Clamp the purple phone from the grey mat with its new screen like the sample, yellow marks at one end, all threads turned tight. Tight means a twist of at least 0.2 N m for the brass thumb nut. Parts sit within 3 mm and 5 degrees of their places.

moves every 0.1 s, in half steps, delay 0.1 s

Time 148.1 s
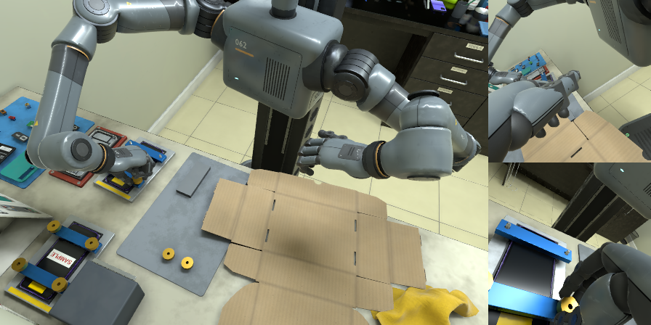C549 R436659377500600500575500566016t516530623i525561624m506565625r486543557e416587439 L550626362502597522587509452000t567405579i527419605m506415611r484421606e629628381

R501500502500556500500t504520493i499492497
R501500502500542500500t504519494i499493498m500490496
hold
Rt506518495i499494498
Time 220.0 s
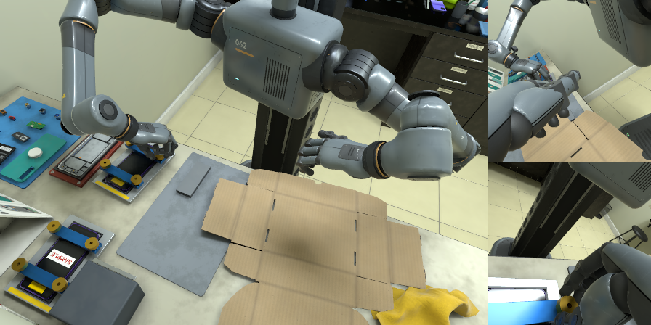C549 R447659397499600500597501525017t516530623i525563624m506564625r487541558e407581469 L550626362502597523587509452000t567405579i527419605m506415611r484421606e629628381

R501500502500612500500t503515496i499493498m500491497e502486600
R501500502500612500500t501505499i500498499m500497499
R501500502500604500500t499499500i500501500m500501500r500499501
R501500502497564500500t499499500m500501500
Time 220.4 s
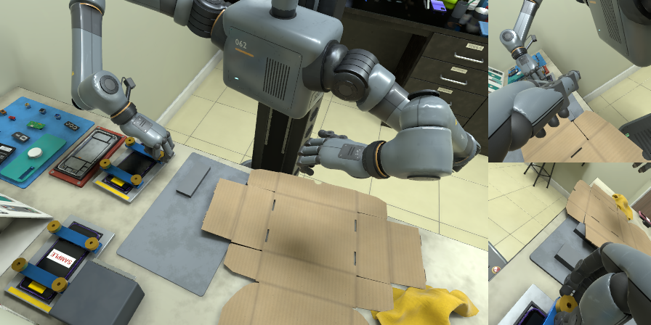C549 R447659398500600501583501445019t517529623i525564624m506565625r487542557e409578488 L550626362502597522587509452000t567405579i527419605m506415611r484421606e629628381

R500500500497522500500t500498500i500501500m500501500
Rt500498500i500502500m500502500
R499500498500500500500t501496500i500504500m500503500
Rt500497500
